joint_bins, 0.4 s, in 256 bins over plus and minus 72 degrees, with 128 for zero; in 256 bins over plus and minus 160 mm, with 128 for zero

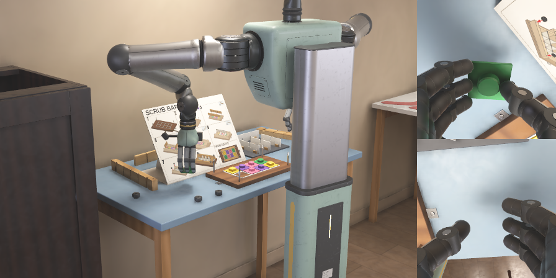R joints 106 63 -127 131 -67 -10 -125, 368 -300 970, 1 0 -100, 16 -99 0, 34, tips 0 -27 144, 23 25 146, 0 25 146, -23 26 147. L joints 90 62 -124 138 -65 -25 -57, 293 271 921, 1 0 -100, 78 -62 1, 28, tips 0 24 145, 23 -23 146, 0 -22 147, -23 -22 147. Torso joints 846. Base. Camera -1496 1322 1638, 81 -52 -28, -54 -84 -1

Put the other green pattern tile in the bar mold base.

128 128 128 128 128 128 128 70 128 128 128 128 128 128 128 128 128 128 128 128 121 80 134 131 121 125 137 28 128 128 128 128 128 128 128 128 128 128 128 128 128 128 128 128
